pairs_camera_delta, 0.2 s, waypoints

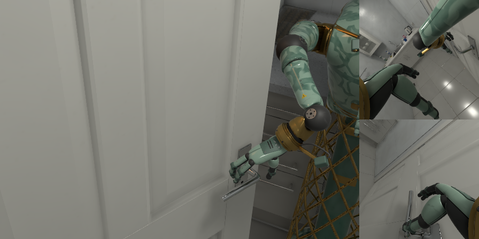R 166 129 1129, -16 68 71, -97 3 -25, 68, tips 13 -1 104, 18 80 106, 3 80 105. L 404 1 1094, 0 80 60, 45 -53 72, 81, tips 13 10 103, 18 -89 104, 3 -89 105. Camera 1839, 1 -80 -60

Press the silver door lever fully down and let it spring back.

R: position x=+0 y=+10 z=+8 grip=+1 thumb thumb_x=+0 thumb_y=+0 thumb_z=+0 index index_x=+0 index_y=+0 index_z=+0 middle middle_x=+0 middle_y=+1 middle_z=+0 | L: position x=+0 y=+0 z=+0 rotation rx=+0.0 ry=+0.0 rz=+0.0
